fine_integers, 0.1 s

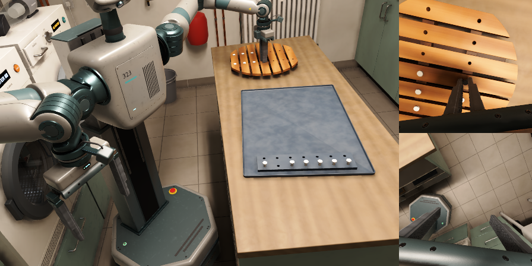R 403 -449 244, 0 0 -100, 0 -100 0, 128. L 236 752 49, 0 -1 -100, 79 -61 1, 13. Base. Camera 901 -672 791, -51 62 -60, 82 56 -12
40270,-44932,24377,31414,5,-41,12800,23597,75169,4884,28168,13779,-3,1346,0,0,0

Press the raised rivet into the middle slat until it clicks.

40229,-45010,24341,31428,5,-20,12800,23571,75189,5154,28177,13780,-25,2422,-4,12,-3
